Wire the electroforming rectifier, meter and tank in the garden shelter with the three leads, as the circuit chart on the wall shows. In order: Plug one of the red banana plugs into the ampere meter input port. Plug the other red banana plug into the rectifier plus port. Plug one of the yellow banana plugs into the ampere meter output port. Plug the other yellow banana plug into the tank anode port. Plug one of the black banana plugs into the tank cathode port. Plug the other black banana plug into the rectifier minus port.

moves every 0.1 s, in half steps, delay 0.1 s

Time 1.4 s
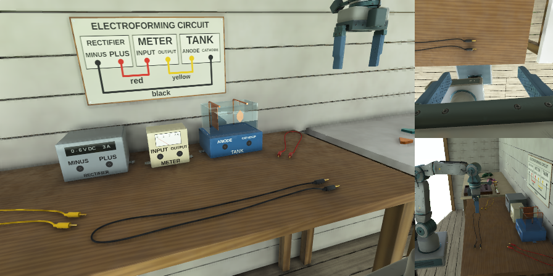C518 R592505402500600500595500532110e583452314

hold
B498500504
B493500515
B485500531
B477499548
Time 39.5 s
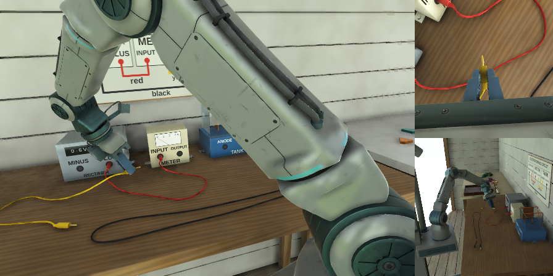C518 R443566400528589534577500436011e482475324

R565498551500448500500
R564498549500446500500
R564500549500446500500
R562502550500448500500
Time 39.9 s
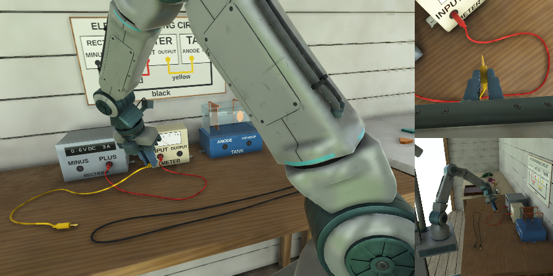C518 R456566410514589542595500469011e494467327

R559506553500448500500
R553510552500450500500
R547514550500452500500
R538518546498458501500
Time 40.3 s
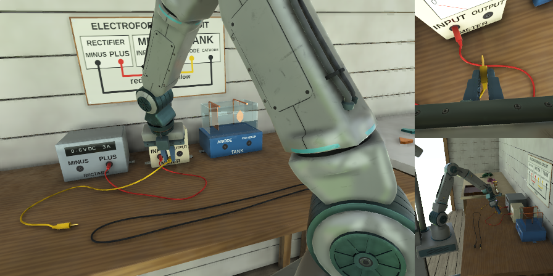C518 R468568420499589545600499504011e506463333

R530522542498468501500
R522524538500476500500
R514524535
R511522530501494502500
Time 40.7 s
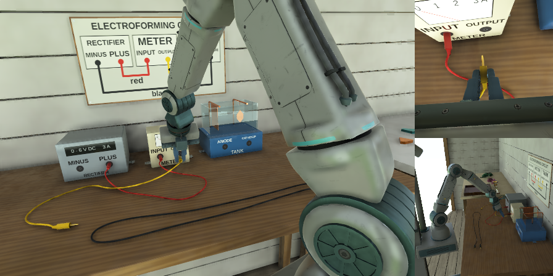C518 R473572428489590543597500525011e513463343

R506516518
hold
hold
hold
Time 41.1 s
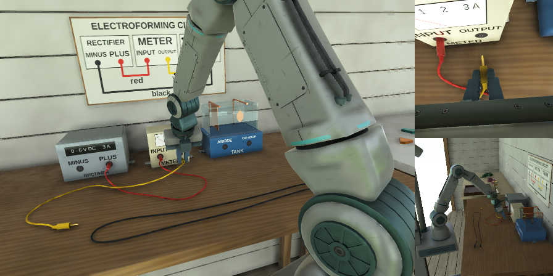C518 R475574432488589543596500527011e513465347

hold
R497500512
R494498525
R493500533
R493498533
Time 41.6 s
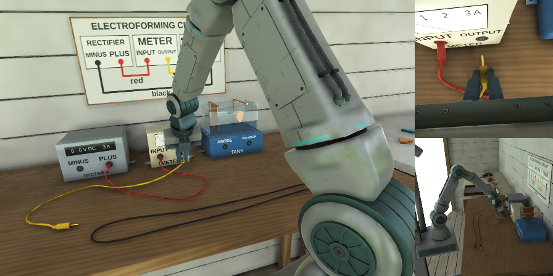C518 R474574434488589543596500527011e513465349

R494498528
R493500523
R495500519
R495500519
